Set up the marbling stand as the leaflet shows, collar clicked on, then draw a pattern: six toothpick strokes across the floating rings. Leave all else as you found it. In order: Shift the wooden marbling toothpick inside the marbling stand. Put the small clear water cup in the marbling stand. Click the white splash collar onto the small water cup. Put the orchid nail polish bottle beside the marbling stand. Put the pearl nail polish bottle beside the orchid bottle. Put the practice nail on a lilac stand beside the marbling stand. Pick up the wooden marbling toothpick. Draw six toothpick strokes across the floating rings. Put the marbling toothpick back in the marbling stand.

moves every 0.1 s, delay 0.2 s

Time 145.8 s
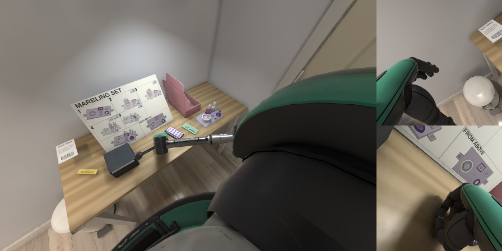C551 R469659342514599508452500588000t517539606i519551607m506543568r490541561l479540555e557588315 L351582242500600500563500423096t515512623i521394624m504394625r487393622l472396602e412579168 E461549

R516480511499507502500t501494500i499509500m500500505r500499503l500498503e515490507
R530485519499513503500t500493501i499510500m500500505r500498503l500499504e523489504
R540488524499517504500m500500502r500499503l500499503e529487503
R543488524499518505500m500500502e531484502
R544488523499519505500
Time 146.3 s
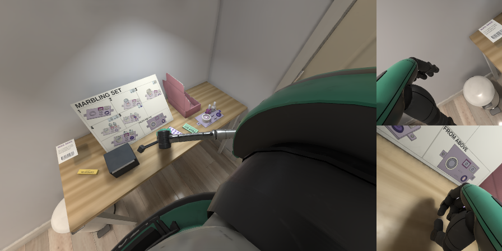C551 R477652347511599505463499593003t518534606i518560607m506543573r490540564l479539559e566583317 L351583242500600500563500423096t515512623i521394624m504394625r487393622l472396602e412579168 E461549

R543488523500519504500
R544489522500518504500
R544490522500518505500
R545492523500518505500
R544494523501518504500e521476502
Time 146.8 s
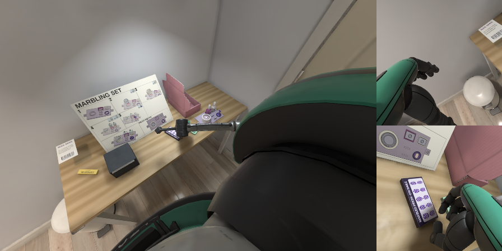C551 R499646359503600502495498600005t517532607i518562608m506543574r490540566l478539560e582573317 L351583242500600500563500423096t515512623i521394624m504394625r487393622l472396602e412579168 E461549

R544495523501518504500
R545497522501518504500
R545499522502519504500
R545502522502519504500
R546504522503518504500
